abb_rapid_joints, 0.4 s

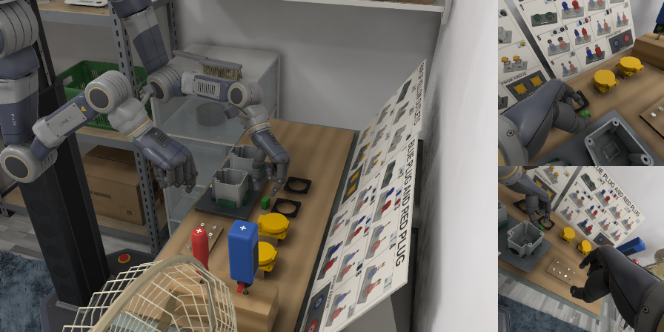R joints 2 -2 -5 127 -2 -87 3, 399 -185 162, 0 0 -100, 100 -1 0, 26, tips 15 18 124, 15 75 125, 6 43 74, -10 41 66, -21 39 60. L joints 0 23 -22 74 25 -55 13, 547 -17 67, -9 -41 -91, -98 21 0, 13, tips 15 -27 125, 15 -67 125, 6 -43 75, -10 -40 66, -21 -39 59. Torso joints 657. Base. Camera 806 -897 743, -27 79 -55, 95 31 -1
T_ROB_R: MoveAbsJ [1.8,-2.5,-4.9,126.8,-2.4,-87.3,2.9], vmax, fine, tool0;
T_ROB_R: g_MoveTo 26.1;
T_ROB_R: Set_thumb [14.9,18.1,124.5];
T_ROB_R: Set_index [15.2,75.1,125.1];
T_ROB_R: Set_middle [6.2,43.2,74.0];
T_ROB_R: Set_ring [-10.0,40.6,65.6];
T_ROB_R: Set_little [-21.4,38.7,59.8];
T_ROB_L: MoveAbsJ [0.1,23.0,-22.3,74.4,25.4,-54.8,13.1], vmax, fine, tool0;
T_ROB_L: g_MoveTo 13.5;
T_ROB_L: Set_thumb [14.6,-26.7,124.9];
T_ROB_L: Set_index [15.1,-66.9,125.2];
T_ROB_L: Set_middle [5.9,-43.5,74.6];
T_ROB_L: Set_ring [-9.6,-40.1,65.9];
T_ROB_L: Set_little [-21.0,-39.2,59.4];
Set_torso [657.3];
Set_base [0.0,0.0,0.0];

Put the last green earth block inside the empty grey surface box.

T_ROB_R: g_MoveTo 26.2;
T_ROB_R: Set_thumb [14.7,17.9,124.5];
T_ROB_R: Set_index [15.1,75.0,125.1];
T_ROB_R: Set_middle [6.1,43.2,74.2];
T_ROB_R: Set_ring [-10.0,40.6,65.7];
T_ROB_R: Set_little [-21.2,38.6,59.8];
T_ROB_L: MoveAbsJ [-0.3,23.1,-22.3,69.0,27.2,-50.3,10.3], vmax, fine, tool0;
T_ROB_L: g_MoveTo 13.9;
T_ROB_L: Set_thumb [14.4,-26.7,124.9];
T_ROB_L: Set_index [14.7,-67.3,125.1];
T_ROB_L: Set_middle [5.7,-43.4,74.5];
T_ROB_L: Set_ring [-9.7,-39.9,65.6];
T_ROB_L: Set_little [-20.7,-39.2,59.4];
Set_base [0.1,0.0,0.0];
